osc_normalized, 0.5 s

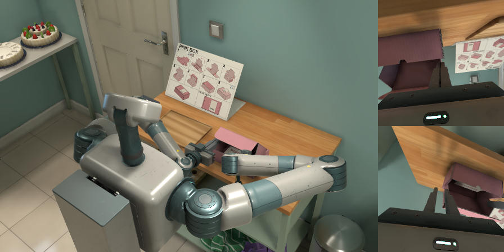R 592 -130 131, 82 1 -58, -12 98 -16, 23. L 619 92 101, 98 1 -18, -1 100 -1, 2. Base. Camera -467 -660 1301, 59 49 -64, 61 -79 -5

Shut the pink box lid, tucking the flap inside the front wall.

[-0.013, -0.012, 0.169, -0.274, 0.342, 0.328, 0.49, 0.000, 0.000, 0.000, 0.000, 0.000, 0.000, 0.99, 0.000, 0.000, 0.000]
